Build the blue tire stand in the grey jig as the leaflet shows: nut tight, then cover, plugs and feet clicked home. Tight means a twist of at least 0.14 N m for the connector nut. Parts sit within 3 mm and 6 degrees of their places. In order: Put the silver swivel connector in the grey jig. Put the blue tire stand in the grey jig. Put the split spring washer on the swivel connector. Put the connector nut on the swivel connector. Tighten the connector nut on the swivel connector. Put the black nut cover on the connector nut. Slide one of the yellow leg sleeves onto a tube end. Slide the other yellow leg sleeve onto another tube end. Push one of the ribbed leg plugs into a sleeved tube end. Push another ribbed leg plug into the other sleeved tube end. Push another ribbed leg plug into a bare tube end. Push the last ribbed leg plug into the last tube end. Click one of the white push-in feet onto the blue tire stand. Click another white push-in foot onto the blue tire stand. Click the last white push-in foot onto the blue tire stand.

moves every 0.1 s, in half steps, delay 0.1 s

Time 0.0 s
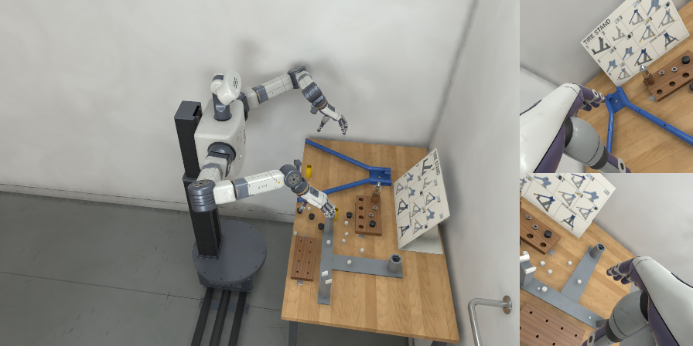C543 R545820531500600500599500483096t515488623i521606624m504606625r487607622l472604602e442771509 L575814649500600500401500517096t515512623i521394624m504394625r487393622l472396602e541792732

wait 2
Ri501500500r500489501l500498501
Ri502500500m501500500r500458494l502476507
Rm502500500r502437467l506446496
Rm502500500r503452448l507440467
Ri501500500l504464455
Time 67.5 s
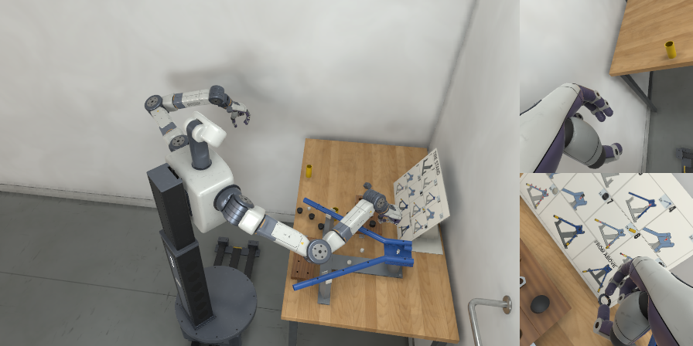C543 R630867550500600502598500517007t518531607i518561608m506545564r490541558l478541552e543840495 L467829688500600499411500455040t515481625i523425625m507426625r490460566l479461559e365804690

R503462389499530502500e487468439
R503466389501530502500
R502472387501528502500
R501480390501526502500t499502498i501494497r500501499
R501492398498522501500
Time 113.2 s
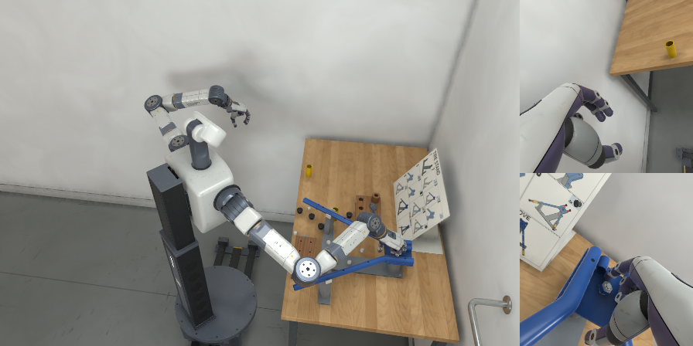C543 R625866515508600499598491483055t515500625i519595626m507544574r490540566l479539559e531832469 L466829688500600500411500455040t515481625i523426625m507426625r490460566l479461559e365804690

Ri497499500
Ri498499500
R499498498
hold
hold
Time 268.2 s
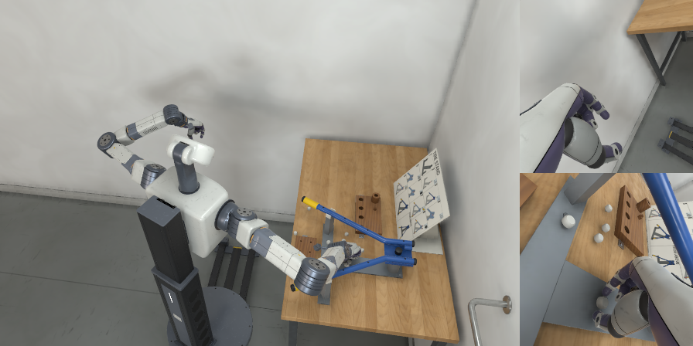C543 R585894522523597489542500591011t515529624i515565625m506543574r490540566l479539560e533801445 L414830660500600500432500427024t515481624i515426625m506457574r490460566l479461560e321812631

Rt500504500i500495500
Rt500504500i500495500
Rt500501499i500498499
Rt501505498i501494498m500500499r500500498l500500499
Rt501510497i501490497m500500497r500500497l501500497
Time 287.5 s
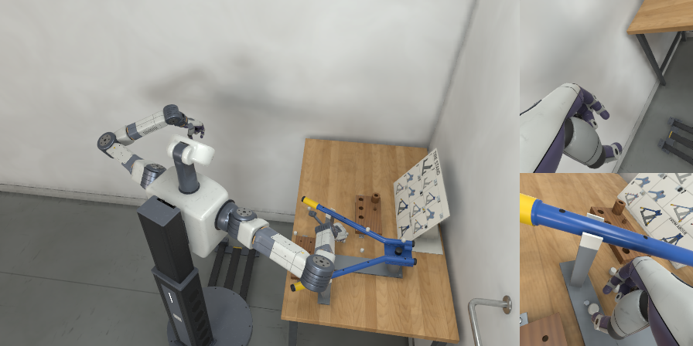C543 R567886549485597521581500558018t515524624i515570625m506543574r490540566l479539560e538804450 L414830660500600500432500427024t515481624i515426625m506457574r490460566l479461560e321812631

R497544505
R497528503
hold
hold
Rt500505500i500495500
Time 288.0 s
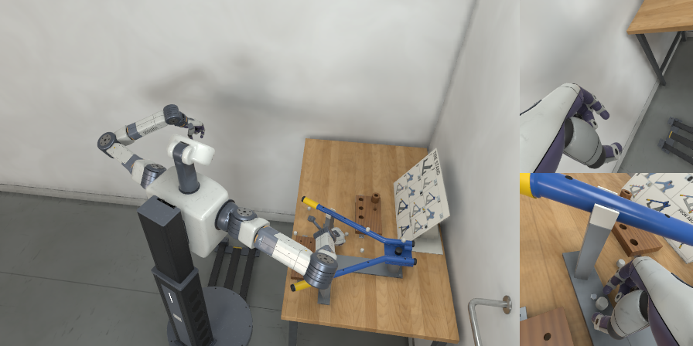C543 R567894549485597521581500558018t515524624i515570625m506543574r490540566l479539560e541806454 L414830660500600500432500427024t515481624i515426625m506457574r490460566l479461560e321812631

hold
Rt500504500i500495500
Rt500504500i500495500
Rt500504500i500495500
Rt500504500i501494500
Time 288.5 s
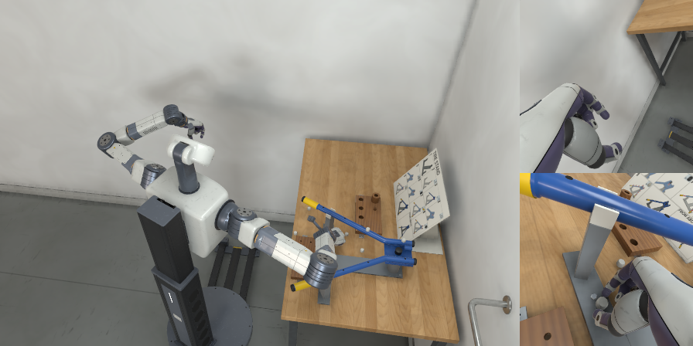C543 R567894549485597521581500558008t515530624i515563626m506543574r490540566l479539560e541806454 L414830660500600500432500427024t515481624i515426625m506457574r490460566l479461560e321812631

Rt500504500i501494500
Rt500502499i500496499
Rt500507498i500493497m500500498r500500498l500501498
Rt501511497i502489496m500500497r500500497l501500497
Rt501512496m500500497r500500497l501500497
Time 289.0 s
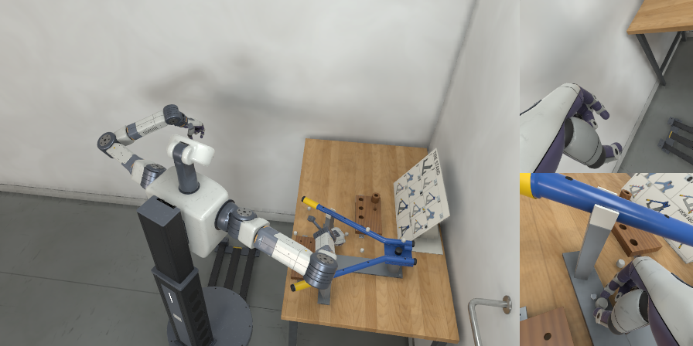C543 R567894549485597521581500558006t515531624i516560625m506543573r490540565l479539558e541806454 L414830660500600500432500427024t515481624i515426625m506457574r490460566l479461560e321812631

Rt501513496m500500497r500500497l501500497
Ri501489496m500500497r500500497
Rt501511497m500500497r500500497l500500498
Rm500500497r500500497l500500498
hold
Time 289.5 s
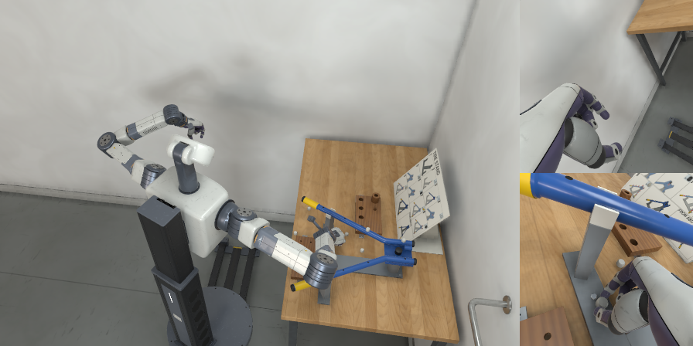C543 R567894549485597521581500558005t515532624i516560625m506544569r490540560l479539555e541806454 L414830660500600500432500427024t515481624i515426625m506457574r490460566l479461560e321812631

R500488500m500500497r500501498l500501498
R501466496
R502438491501500502500m500500497r499501498
R500412484502498506500
R499396488503494512500m500501498r500501499l500501499e463476463
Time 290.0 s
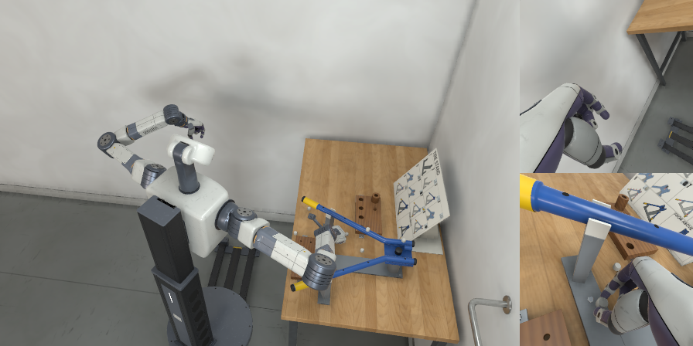C543 R567886548484596521581500558005t515532624i516560625m506544564r490541557l479540552e536803449 L414830660500600500432500427024t515481624i515426625m506457574r490460566l479461560e321812631

R498388499504490513500e469486471
R496392524504486513500
R494404552505484509500t501512497i502489497r499502499
R490414577503482503500
R488428592503480495500
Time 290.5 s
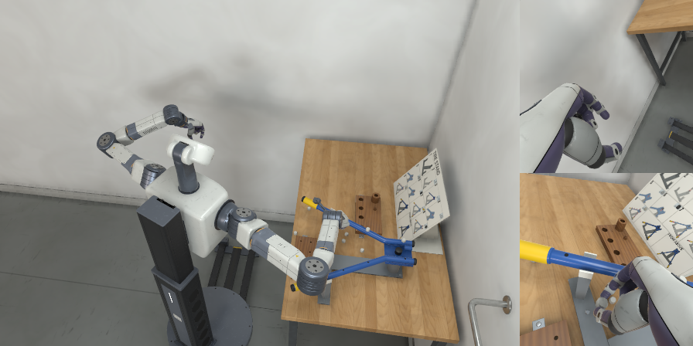C543 R565860553474594522575505566005t515532624i516560626m506545563r490542556l478541551e536802449 L414830660500600500432500427024t515481624i515426625m506457574r490460566l479461560e321812631

R484446594501480489500
R482468584501484487500
R480494564501486487500
R484524540499490488500
R490534517500494492500
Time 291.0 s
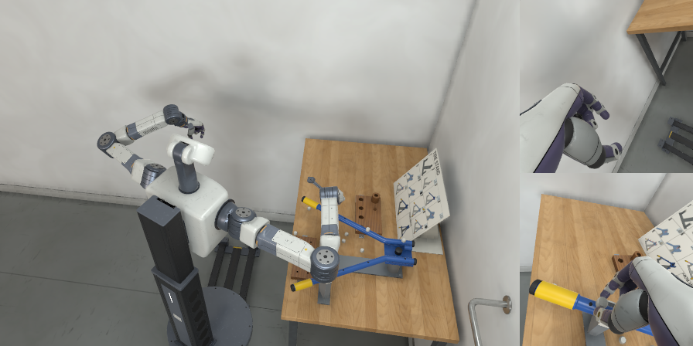C543 R562852572479596519565499576005t515533624i516560626m506545563r490543556l478541551e546807462 L414830661500600500432500427024t515481624i515426625m506457574r490460566l479461560e321812631

R496522507
hold
R500500500
hold
R500502500
R502510499
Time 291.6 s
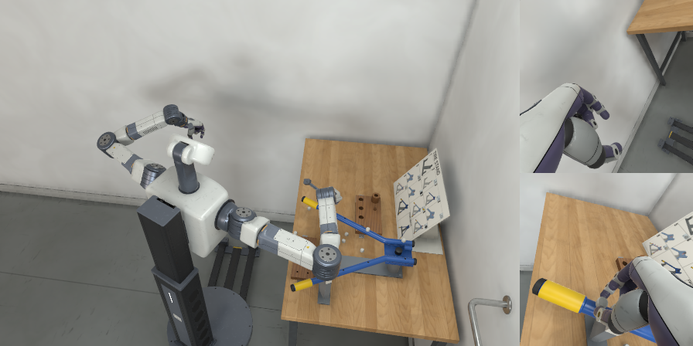C543 R561856574482596519564497577005t515533624i516560626m506545563r490543556l478541551e547807462 L414830660500600500432500427024t515481624i515426625m506457574r490460566l479461560e321812631

R503518497499500498500
R503522497
R502520499
R500512500
hold
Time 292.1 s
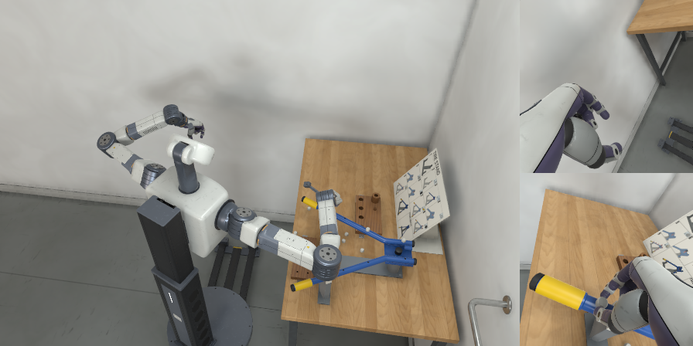C543 R561860573482597519564497577005t515533624i516560626m506545563r490543556l478541551e547807463 L414830660500600500432500427024t515481624i515426625m506457574r490460566l479461560e321812631

hold
R500510500t502515495i502484494
R500520500t504528488i505472487m500500501r500500501l500500501
R500524500t506540479i508462477
R500526500t505540479i508462477
R502524499m500500499r500500499l500500499
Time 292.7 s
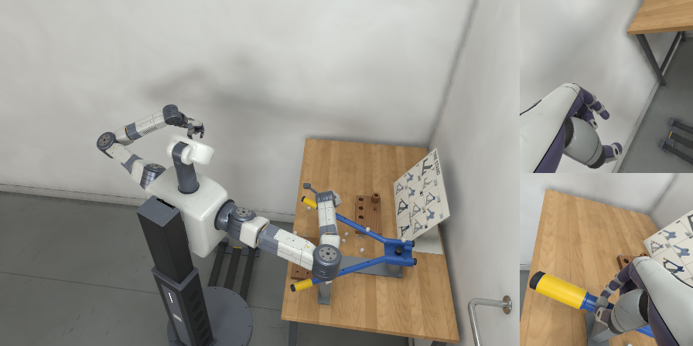C543 R561861573483597520564496577003t516534624i516559625m506545564r490543557l478541552e547807463 L414830660500600500432500427024t515481624i515426625m506457574r490460566l479461560e321812630

Rt504539479i508461477
R502514499
R500506500
R502498499
R502492499
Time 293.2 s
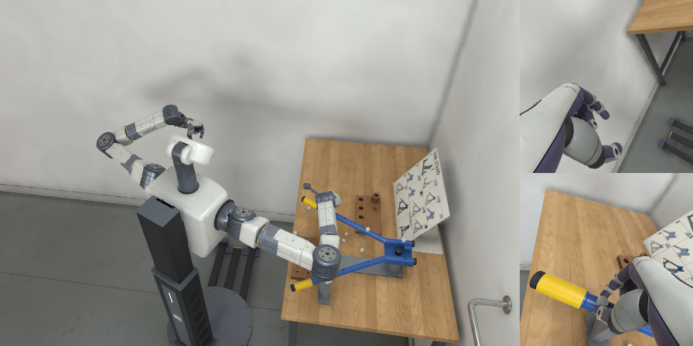C543 R561861573483597519564496577003t516534624i516560625m506545563r490543556l478541551e547807462 L414830660500600500432500427024t515481624i515426625m506457574r490460566l479461560e321812630

hold
hold
R500494500
hold
hold
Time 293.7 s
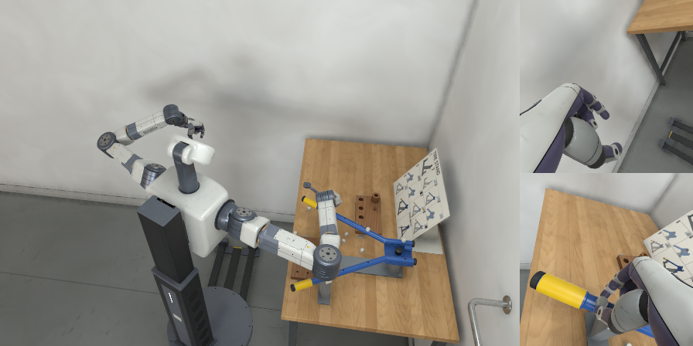C543 R561860573482597519564497577003t516534624i516560625m506545563r490543556l478541551e547807462 L414830660500600500432500427024t515481624i515426625m506457574r490460566l479461560e321812631

R500498500
R500500500t502521492i504478491
R500502500t501500500i500499500
R498502501t500498500i498502500
Rt499497499i495504499
R500502500t499492499i498508499m500499503r500499502l500500501
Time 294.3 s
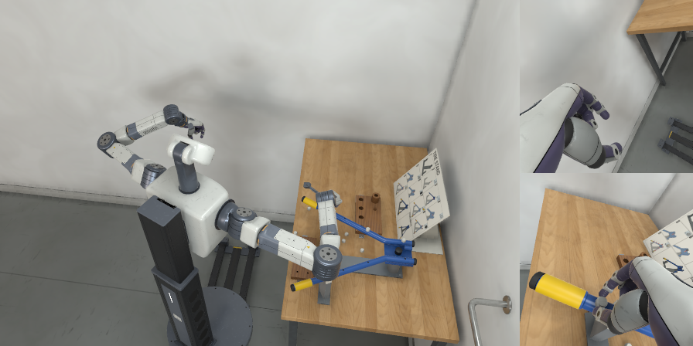C543 R561860573482597519564497577007t516531624i517562626m506545563r490543556l478541551e547807463 L414830660500600500432500427024t515481624i515426625m506457574r490460566l479461560e321812631

Rt499492500i498508499m500497504r500497503l501497503
Rt499495501i499504500m500498507r500498506l501498505
R500500500m500500506r500499504l501499503
Rt500501500m500501506l501500502
R500496500t499500500i500501500m500500502r500500502l501500502
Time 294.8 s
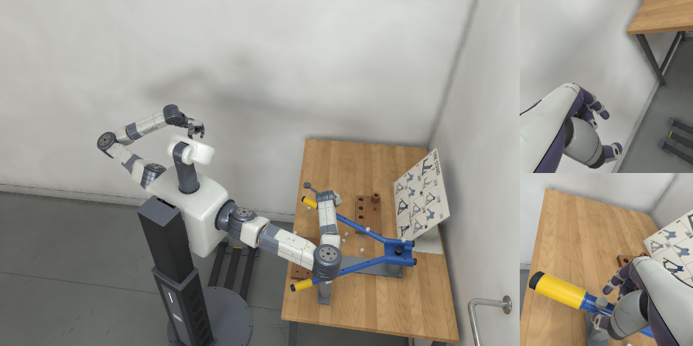C543 R561860573482597519564497577017t515524624i515569625m506542570r490540562l478539555e547807463 L414830660500600500432500427024t515481624i515426625m506457574r490460566l479461560e321812631

R501476498m500500502
R504456499m500501502r500500502l500500502
R507446510497500497500r500500502l500500502
R507456527492500492500t501500500i500499500r500500502
R506482560485500483500r500500502l500500501
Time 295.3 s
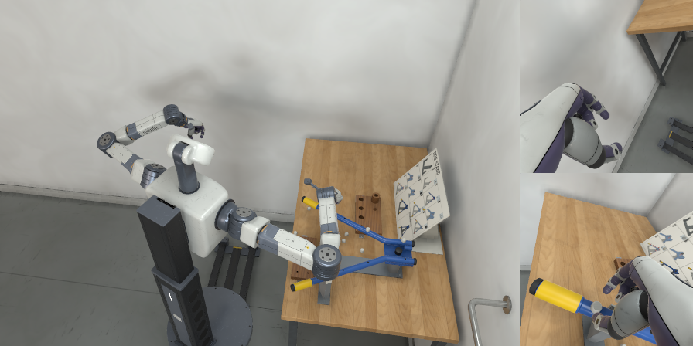C543 R562852574484597518564497577018t514524624i515571625m506543574r490540565l479539558e548808465 L414830660500600500432500427024t515481624i515426625m506457574r490460566l479461560e321812631

R504510588479500477500
R491532602476500473500e551526637
R474542603473500470500
R455546591473500468500
R443552578472502466500
